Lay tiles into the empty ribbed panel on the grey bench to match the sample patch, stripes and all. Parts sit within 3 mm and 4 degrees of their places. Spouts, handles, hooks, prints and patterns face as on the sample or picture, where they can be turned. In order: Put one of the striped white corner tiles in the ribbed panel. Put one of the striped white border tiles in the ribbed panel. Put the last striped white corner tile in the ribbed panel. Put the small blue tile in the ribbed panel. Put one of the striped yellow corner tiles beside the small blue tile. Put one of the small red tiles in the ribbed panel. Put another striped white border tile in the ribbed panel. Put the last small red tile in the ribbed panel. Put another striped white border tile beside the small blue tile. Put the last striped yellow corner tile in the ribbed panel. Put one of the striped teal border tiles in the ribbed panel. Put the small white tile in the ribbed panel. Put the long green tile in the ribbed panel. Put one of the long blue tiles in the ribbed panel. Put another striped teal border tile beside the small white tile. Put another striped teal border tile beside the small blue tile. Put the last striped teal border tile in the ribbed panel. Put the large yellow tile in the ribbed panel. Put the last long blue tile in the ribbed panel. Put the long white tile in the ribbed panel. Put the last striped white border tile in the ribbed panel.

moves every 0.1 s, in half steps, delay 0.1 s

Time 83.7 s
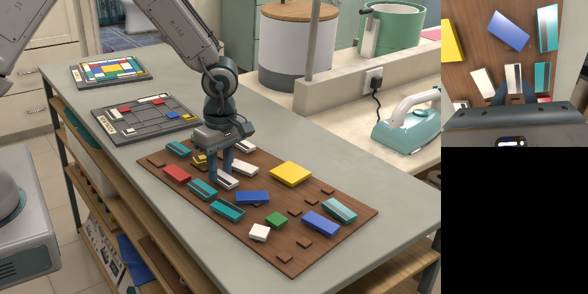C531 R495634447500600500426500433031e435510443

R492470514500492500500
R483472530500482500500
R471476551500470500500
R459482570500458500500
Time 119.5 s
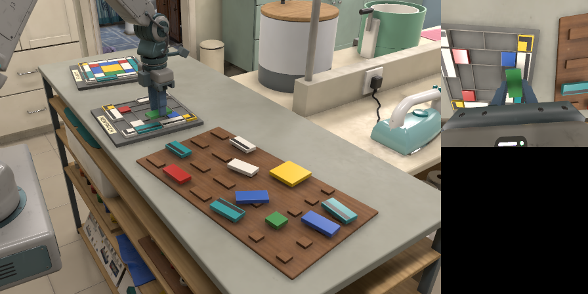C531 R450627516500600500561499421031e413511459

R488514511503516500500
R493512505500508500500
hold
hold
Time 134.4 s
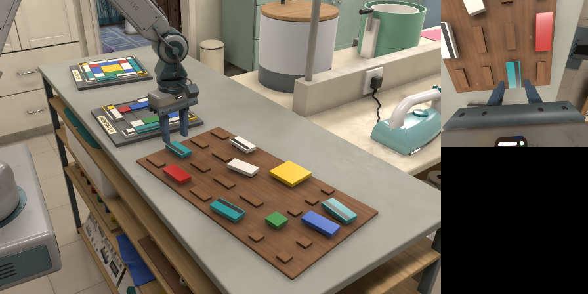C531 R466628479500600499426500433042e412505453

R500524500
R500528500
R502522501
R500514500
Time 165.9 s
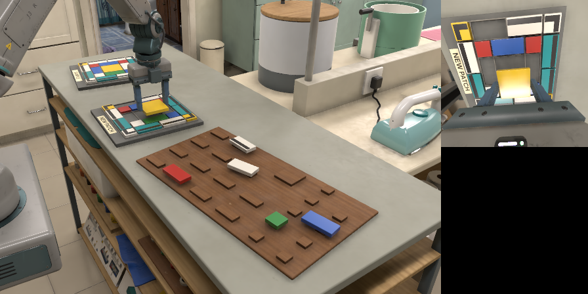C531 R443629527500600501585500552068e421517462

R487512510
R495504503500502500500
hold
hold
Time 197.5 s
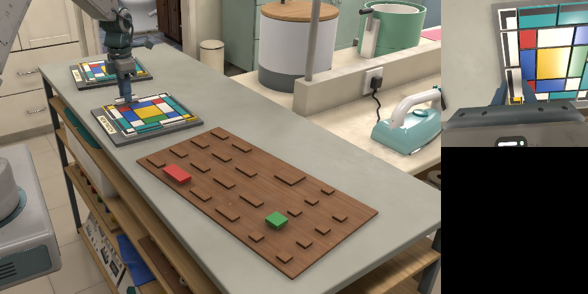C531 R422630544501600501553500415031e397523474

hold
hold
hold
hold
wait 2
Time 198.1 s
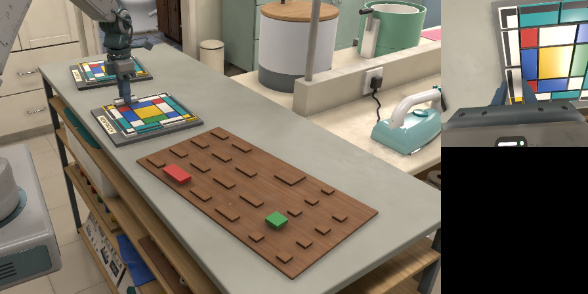C531 R421630544501600501552500415031e397523474

hold
R500500500
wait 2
R500504500
R498510499
R498510499500502500500
R500510500
R500508500
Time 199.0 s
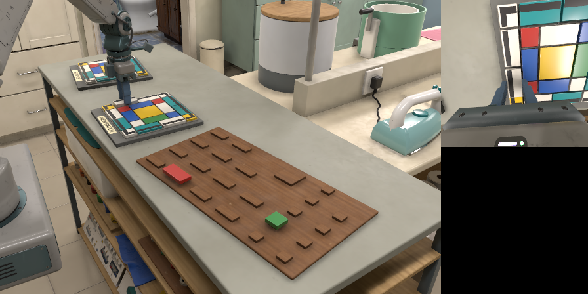C531 R421632544501600500552500414031e397524475

R500506500
hold
hold
hold
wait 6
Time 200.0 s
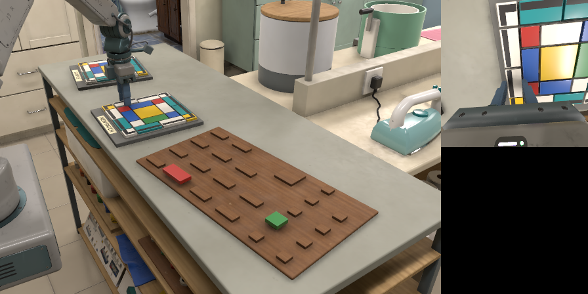C531 R421633544501600500551500414031e397525475

hold
hold
hold
R501502498500500500512
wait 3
R500500500
R500488500
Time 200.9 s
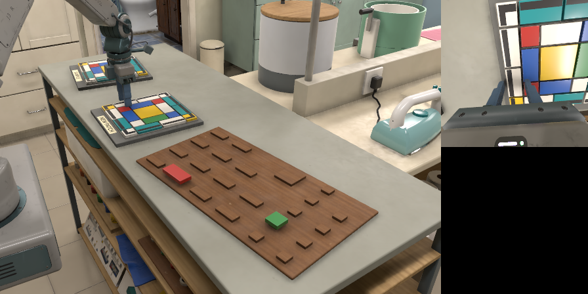C531 R421633544501600500551500414043e397525475

R501474498500500500537
R510450488e493470479
R518434474
R529434457
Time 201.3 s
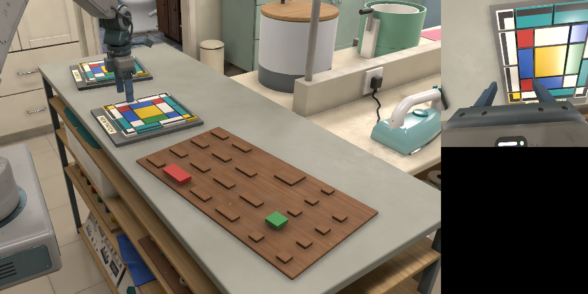C531 R423624542501600500551500414080e396519471

R543448440500502500500
R552464429
R553474422500502500500
R555482419500504500500
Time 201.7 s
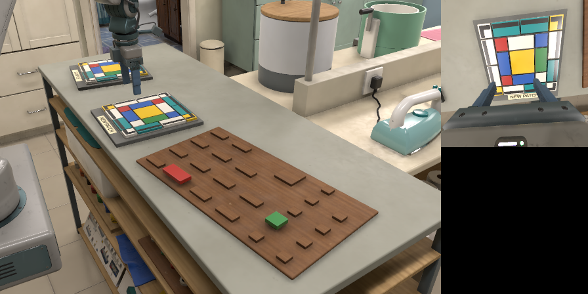C531 R432615529501600501551500414080e399510463

R558488418
R557496420499502502500
R555498419499504502500
R555500419
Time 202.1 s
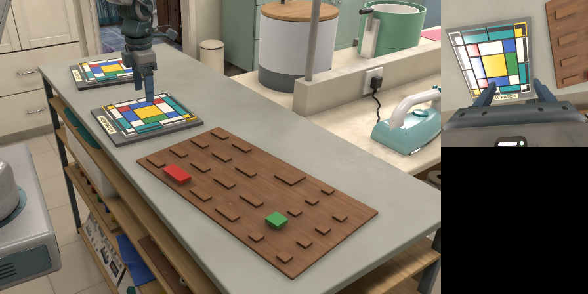C531 R444614511500600501548500413080e404503453

R555500419
R557500420498502499500
R555500421497504500500
R550500428499504502500
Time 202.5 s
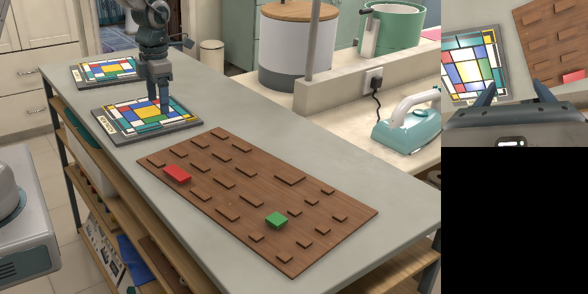C531 R456613494500600500547500411080e409499445

R543500437
R533498452500502500500
R525498466
R515500478
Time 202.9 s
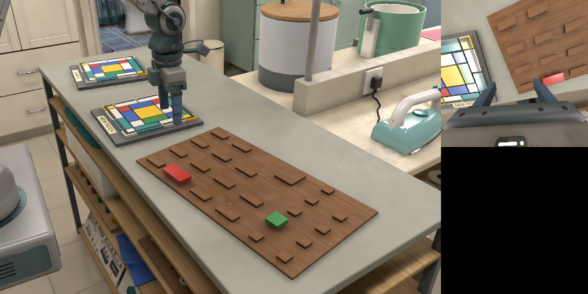C531 R465613481500600500545500411080e413497439

R507502488
hold
hold
hold
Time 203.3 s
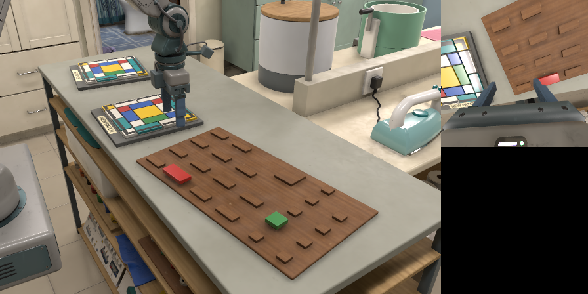C531 R466614479500600500545500411080e414497438

hold
hold
hold
hold
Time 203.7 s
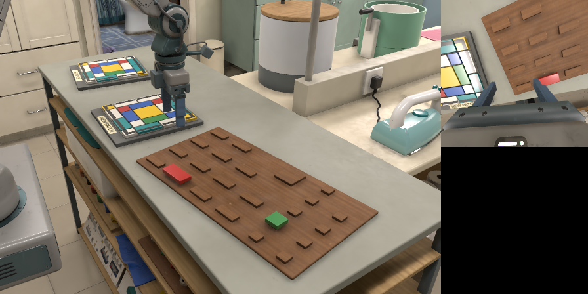C531 R466614479500600500545500411080e414497438

hold
hold
hold
hold
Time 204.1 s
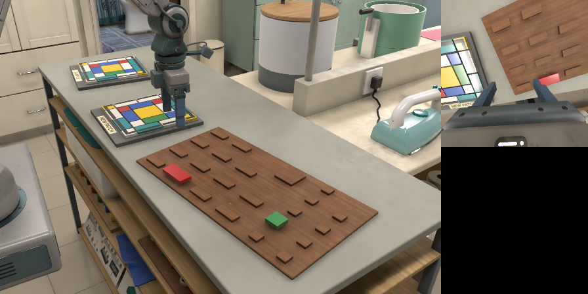C531 R466614479500600500545500411080e414497438

done
